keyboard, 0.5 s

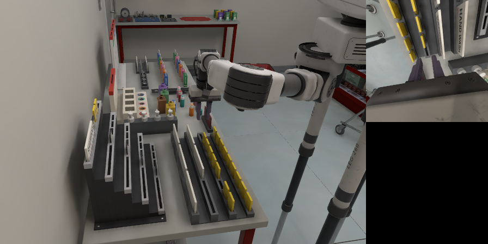R 90 528 923, -1 100 1, -98 -1 -17, 24. Base. Camera 656, 1 52 86, 100 -3 0

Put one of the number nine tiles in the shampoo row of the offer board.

> d47 f46 w18
